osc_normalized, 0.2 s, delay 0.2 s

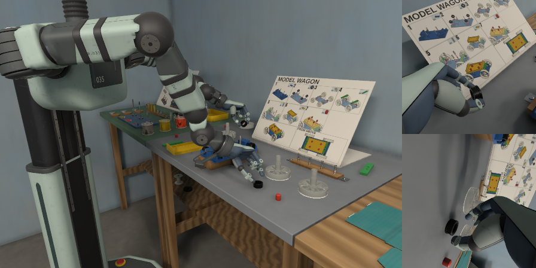R 562 40 29, 65 -28 -71, 40 91 1, 24, tips 12 14 105, 13 64 105, 5 37 62, -9 34 55. L 467 407 93, 43 -31 -85, -80 -56 -20, 14, tips 13 -20 104, 13 -55 105, 6 -37 55, -8 -36 49. Base. Camera 638 -686 374, -30 91 -28, 95 30 -4

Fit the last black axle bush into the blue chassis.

[0.000, 0.000, 0.000, 0.000, 0.000, 0.000, 0.41, 0.000, 0.000, 0.000, 0.000, 0.000, 0.000, 0.000, 0.000, 0.000, 0.000, 0.000, 0.000, -0.014, -0.208, -0.040, -0.175, -0.016, 0.126, 1.00, 0.000, 0.000, 0.000, 0.000, 0.000, 0.000, 0.000, 0.000, 0.000, 0.000, 0.000, 0.000, 0.000, 0.000, 0.000]
